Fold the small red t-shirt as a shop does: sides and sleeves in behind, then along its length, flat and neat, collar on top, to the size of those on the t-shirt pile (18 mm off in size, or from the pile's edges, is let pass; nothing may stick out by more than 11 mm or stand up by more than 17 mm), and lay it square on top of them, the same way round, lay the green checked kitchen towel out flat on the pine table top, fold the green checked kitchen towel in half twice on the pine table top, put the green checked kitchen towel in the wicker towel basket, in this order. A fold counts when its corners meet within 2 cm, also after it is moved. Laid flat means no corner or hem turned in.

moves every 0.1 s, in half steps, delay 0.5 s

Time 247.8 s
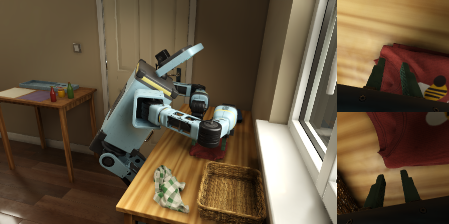C522 R581670543495599487534514593029e547617485 L544670559495599487534514593029e556619643

B513522487
B510517490
B506512493
B503507496
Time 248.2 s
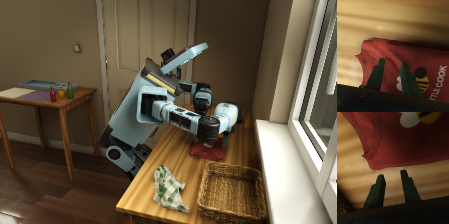C522 R585670551495599487539514591029e547617495 L549670570494599487539514591029e566619653

hold
hold
hold
hold
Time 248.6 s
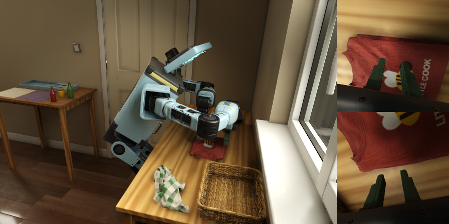C522 R588670557494599488542514590029e548617501 L552670577494599487543514589029e572619658

hold
R490494488502500499500 L504498507498498501503
R479488476 L505498515496496501500
R470484468504500499500 L507498520496496501500
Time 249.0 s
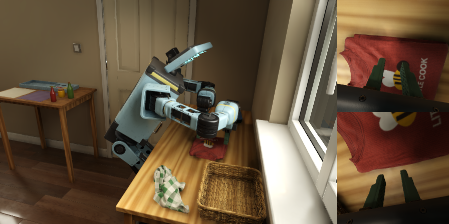C522 R588670557494599488543514589029e548617501 L552670577494599488543514589029e572619658

R466482463504500499500 L507498523497496503500
R462480459504500499500 L510498523497494503500
R459478456504500499500 L511498525496494501505
R457478453504500499500 L512500524496496501500
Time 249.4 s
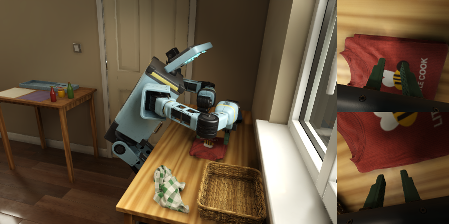C522 R587670555495599488543513590029e545616499 L553670578493599487542515590029e573619661

R455478451503500497500 L517502523494496502500
R455476451504500499500 L523506520494494502500
R455476451504500499500 L527508522494494502500
R457476453504500499500 L531510521494496502500
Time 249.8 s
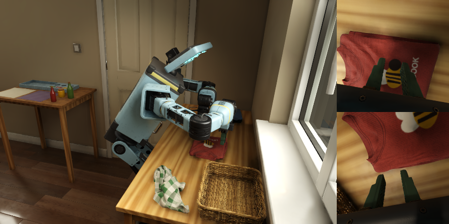C522 R579665547496600492543509590029e533614490 L555670583493598483538518591034e575620668

R458478454504500499500 L535510520493496504504
R461480457 L537512518493494504500
R466482461503500500500 L536512517493494501500
R471484467504500499500 L533512517493494501500
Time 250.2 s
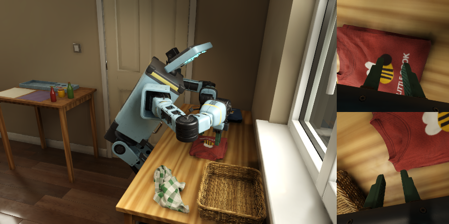C522 R567659535498600495543505590029e516612482 L560671589492597478534523591034e576623676

R477486473 L530510516494494502500e499506530
R485492486 L527508513494496502500e500504524
R496498495500500500500 L522506510494496502503
L512504505
